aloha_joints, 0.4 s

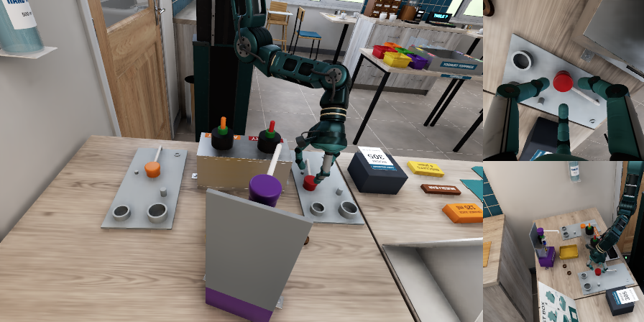R joints -43 10 83 -33 -69 -123, 411 232 73, 0 0 -100, -99 15 0, 54, tips 0 -35 152, 31 18 152, -30 18 152. Torso joints 802. Base. Camera 898 -80 505, -77 15 -62, 12 99 10
[-0.748, 0.174, 1.445, -0.570, -1.203, -2.150, 0.36, 0.000, -0.035, 0.152, 0.031, 0.018, 0.152, -0.030, 0.018, 0.152, 0.802, 0.000, 0.000, 0.000]

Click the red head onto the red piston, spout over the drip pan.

[-0.747, 0.176, 1.396, -0.577, -1.157, -2.129, 0.36, 0.000, -0.035, 0.152, 0.031, 0.018, 0.152, -0.030, 0.018, 0.152, 0.802, 0.000, 0.000, 0.000]
